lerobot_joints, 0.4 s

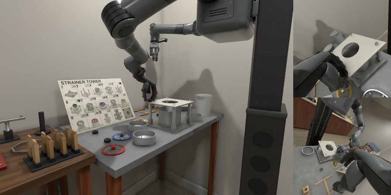R joints 67 58 -53 62 118 -102 -96, 600 -300 404, 0 0 -100, -47 88 0, 63, tips 17 7 124, 27 86 125, 6 86 125, -13 40 67. L joints 45 43 -72 103 83 -51 -46, 433 11 161, -2 3 -100, 23 97 3, 35, tips 17 -21 124, 26 -73 125, 6 -73 125, -13 -40 66. Torso joints 852. Base. Camera -131 775 312, 60 -79 -15, -80 -60 0
{"right_j1.pos": 67.2, "right_j2.pos": 57.7, "right_j3.pos": -53.0, "right_j4.pos": 61.9, "right_j5.pos": 118.3, "right_j6.pos": -102.1, "right_j7.pos": -96.5, "right_grip.pos": 66, "right_thumb_x.pos": 17.1, "right_thumb_y.pos": 6.9, "right_thumb_z.pos": 123.6, "right_index_x.pos": 27.2, "right_index_y.pos": 86.5, "right_index_z.pos": 125.1, "right_middle_x.pos": 5.6, "right_middle_y.pos": 86.4, "right_middle_z.pos": 124.9, "right_ring_x.pos": -13.1, "right_ring_y.pos": 40.1, "right_ring_z.pos": 66.5, "left_j1.pos": 44.9, "left_j2.pos": 43.3, "left_j3.pos": -72.1, "left_j4.pos": 102.8, "left_j5.pos": 83.2, "left_j6.pos": -51.1, "left_j7.pos": -46.3, "left_grip.pos": 37, "left_thumb_x.pos": 17.0, "left_thumb_y.pos": -21.2, "left_thumb_z.pos": 123.9, "left_index_x.pos": 25.9, "left_index_y.pos": -73.0, "left_index_z.pos": 124.9, "left_middle_x.pos": 5.6, "left_middle_y.pos": -72.8, "left_middle_z.pos": 125.0, "left_ring_x.pos": -13.1, "left_ring_y.pos": -40.4, "left_ring_z.pos": 66.3, "t1.pos": 852.3, "forward.pos": 0.0, "left.pos": 0.0, "turn_left.pos": 0.0}

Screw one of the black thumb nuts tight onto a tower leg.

{"right_j1.pos": 67.0, "right_j2.pos": 57.8, "right_j3.pos": -53.1, "right_j4.pos": 62.2, "right_j5.pos": 118.3, "right_j6.pos": -101.9, "right_j7.pos": -96.5, "right_grip.pos": 66, "right_thumb_x.pos": 17.0, "right_thumb_y.pos": 7.0, "right_thumb_z.pos": 123.6, "right_index_x.pos": 27.1, "right_index_y.pos": 86.7, "right_index_z.pos": 125.1, "right_middle_x.pos": 5.6, "right_middle_y.pos": 86.6, "right_middle_z.pos": 125.0, "right_ring_x.pos": -13.2, "right_ring_y.pos": 40.4, "right_ring_z.pos": 66.2, "left_j1.pos": 24.9, "left_j2.pos": 42.6, "left_j3.pos": -66.3, "left_j4.pos": 112.9, "left_j5.pos": 30.4, "left_j6.pos": -48.0, "left_j7.pos": 15.4, "left_grip.pos": 36, "left_thumb_x.pos": 17.2, "left_thumb_y.pos": -21.2, "left_thumb_z.pos": 123.9, "left_index_x.pos": 26.3, "left_index_y.pos": -72.4, "left_index_z.pos": 124.8, "left_middle_x.pos": 5.6, "left_middle_y.pos": -72.7, "left_middle_z.pos": 125.0, "left_ring_x.pos": -13.4, "left_ring_y.pos": -41.1, "left_ring_z.pos": 65.6, "t1.pos": 853.9, "forward.pos": 0.0, "left.pos": 0.0, "turn_left.pos": 0.0}
